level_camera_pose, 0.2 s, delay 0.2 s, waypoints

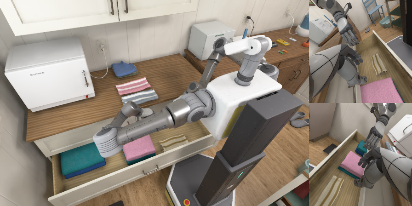R 183 977 870, -8 100 -2, -93 -8 -35, 49, tips 13 18 134, 25 83 135, 7 84 135, -11 84 131. L -7 976 782, 7 100 5, -85 9 -52, 49, tips 13 -18 134, 25 -83 136, 7 -83 135, -12 -84 132. Base. Camera 1375, 2 71 71, 100 -3 0
R546744467492600498407492465049t500500500i500500500m500500500r500500500 L498744446507600505415509448049t500500500i500500500m500500500r500500500 B500500500

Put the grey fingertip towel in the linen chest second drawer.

R537727469497600499406497465048t500501501m500499500 L488727446509599506417511445049
